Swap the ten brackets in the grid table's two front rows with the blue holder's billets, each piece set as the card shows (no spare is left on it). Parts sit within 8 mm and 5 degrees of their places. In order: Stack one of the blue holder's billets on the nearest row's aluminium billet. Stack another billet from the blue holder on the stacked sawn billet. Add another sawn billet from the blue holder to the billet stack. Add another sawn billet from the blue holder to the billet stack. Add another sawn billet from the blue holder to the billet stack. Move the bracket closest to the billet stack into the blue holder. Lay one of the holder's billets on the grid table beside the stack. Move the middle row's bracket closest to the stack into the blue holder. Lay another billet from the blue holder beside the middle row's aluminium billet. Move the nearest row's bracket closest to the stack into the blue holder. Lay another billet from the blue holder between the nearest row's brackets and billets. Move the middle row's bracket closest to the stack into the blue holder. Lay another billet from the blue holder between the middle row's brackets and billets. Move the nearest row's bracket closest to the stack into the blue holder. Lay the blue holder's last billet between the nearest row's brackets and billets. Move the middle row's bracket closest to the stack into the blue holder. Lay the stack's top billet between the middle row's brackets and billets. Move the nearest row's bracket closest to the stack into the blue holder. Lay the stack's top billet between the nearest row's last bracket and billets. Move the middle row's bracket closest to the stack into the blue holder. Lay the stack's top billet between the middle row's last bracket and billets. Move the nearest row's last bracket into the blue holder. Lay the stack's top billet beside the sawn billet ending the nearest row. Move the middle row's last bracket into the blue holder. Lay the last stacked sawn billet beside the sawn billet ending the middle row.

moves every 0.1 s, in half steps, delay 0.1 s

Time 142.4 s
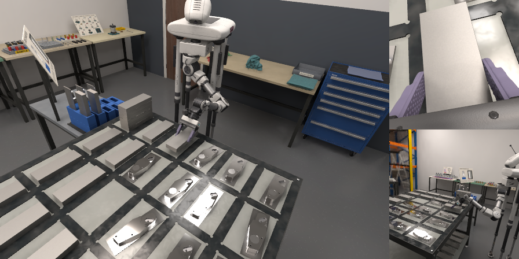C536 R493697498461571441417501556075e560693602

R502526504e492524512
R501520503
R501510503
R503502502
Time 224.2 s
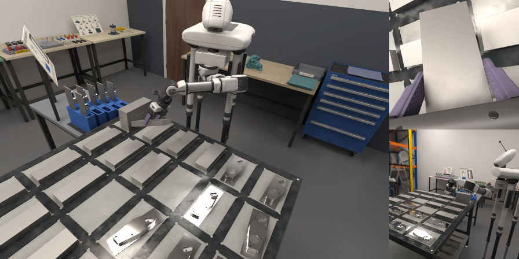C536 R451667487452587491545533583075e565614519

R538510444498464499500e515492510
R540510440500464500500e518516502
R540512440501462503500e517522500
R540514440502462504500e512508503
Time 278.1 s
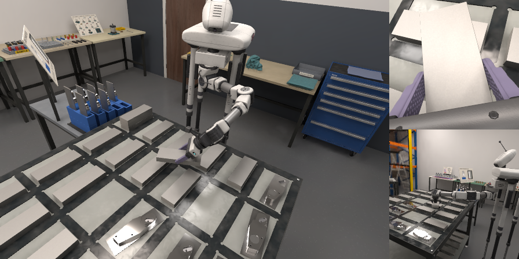C536 R493685443430572502503501600075e577633521

R554500428499464502500
R554502428500462500500
R553502429500462500500
R555502429499462502500
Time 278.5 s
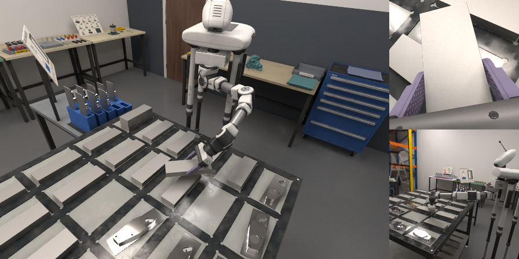C536 R505687427433572482475501597075e577633521

R557504430499462502500
R557504430500462500500
R554506430498462499500
R554506430498462499500
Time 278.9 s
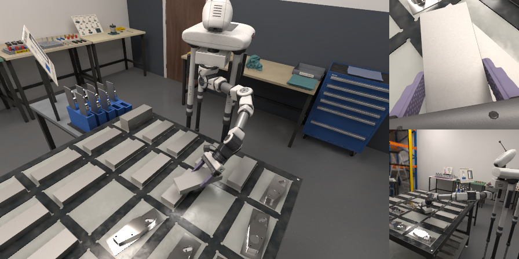C536 R517690412441572463448501586075e575634520

R557508430499464502500
R557508430499464502500
R556512434498464499500
R546508442498468499500
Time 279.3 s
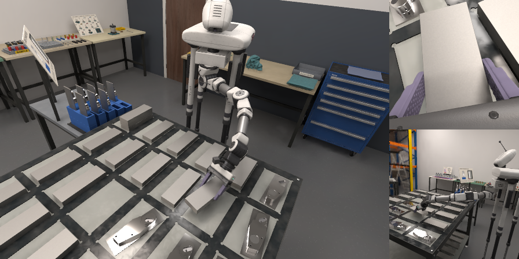C536 R530693397453571448427501568075e569637516

R539506454498474499500
R527500467497482501500
R518496481497488501500
R508492491
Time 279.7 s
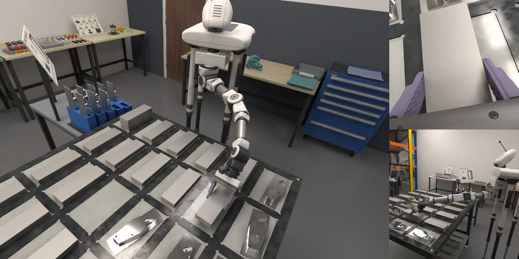C536 R536695389461571441417501556075e563641513

hold
hold
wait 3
R501488503
hold
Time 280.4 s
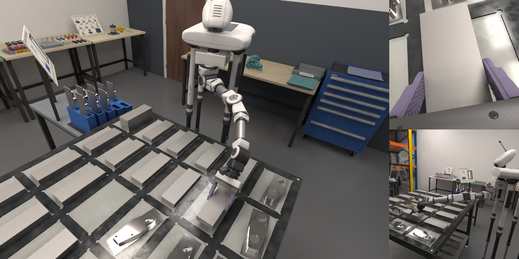C536 R536695389461571441417502556075e562641513

R502490501497498501500
hold
hold
R501504503
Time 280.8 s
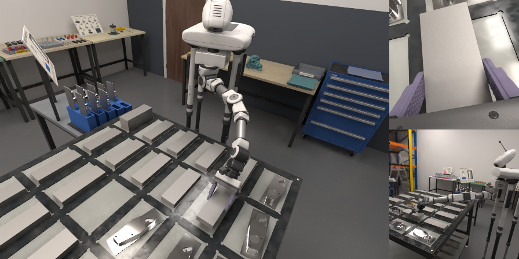C536 R536695389462571440417502555075e563640513

R501518503496500502500
R501526503
R501520503
R501508503
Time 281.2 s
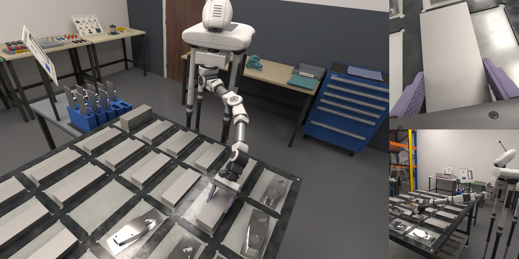C536 R536701389462570439417502555075e563644513

R502500504
R508496503
R511500502500500500513
hold
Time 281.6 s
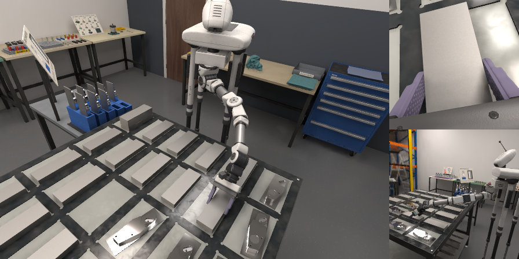C536 R537703389462570440417502555075e563645513

hold
hold
hold
hold
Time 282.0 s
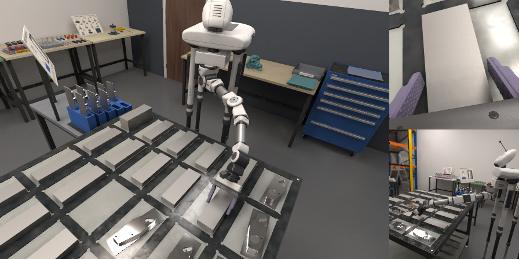C536 R538702389462570439417502555088e563645513

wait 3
R500500500
R500502500
hold
R500502500
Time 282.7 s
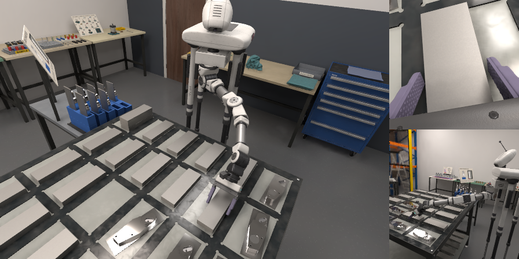C536 R537703389462570439417502555088e563645513

hold
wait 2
R500490500
R500480500
R502464501
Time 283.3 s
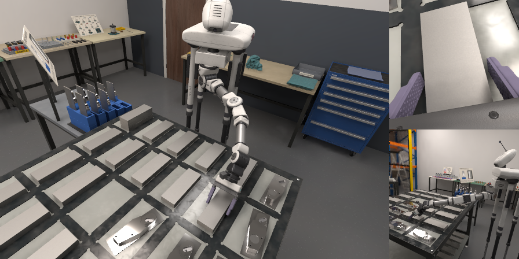C536 R537701389462570439417502555088e564644513

R506456506e512464503
R520460521e537458517
R535472541500502500503e561456531
R553478557
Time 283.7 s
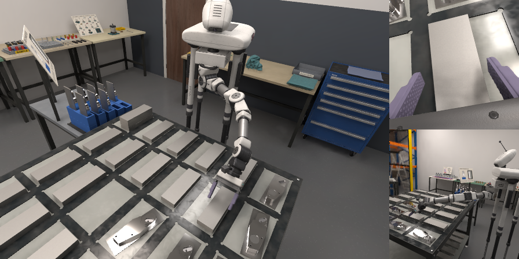C536 R540693392462570439417502555088e571635517

R563480567500504500500
R570484571
R572488573502504501500
R571490574
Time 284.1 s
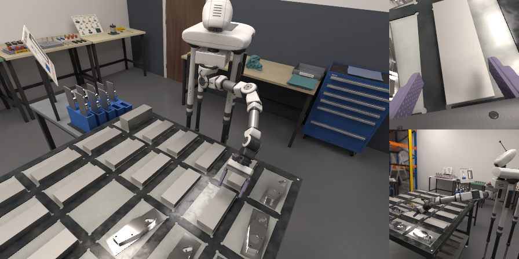C536 R554690407461570440418503557091e589628531

R572492575502504501500
R573492574
R573492574500504500500
R573494574
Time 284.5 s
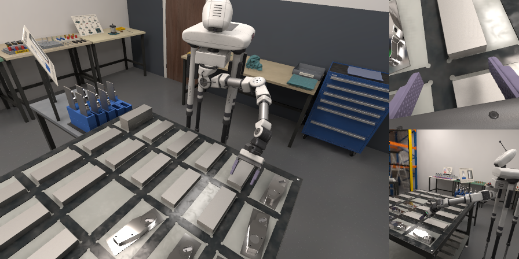C536 R570688423460570442419502558091e602625546

R573494574e543494572
R572494573502504501500e535492570
R568492567e532500567
R559494559
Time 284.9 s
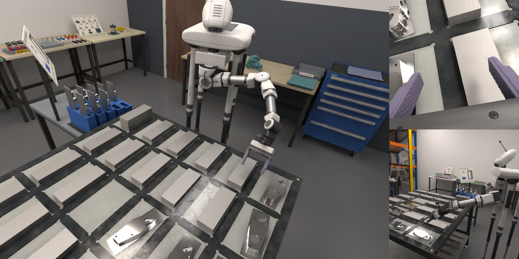C536 R585687440459571443420502560091e610624562

R547498549500502500500
R534498532
R521498519
R509500508
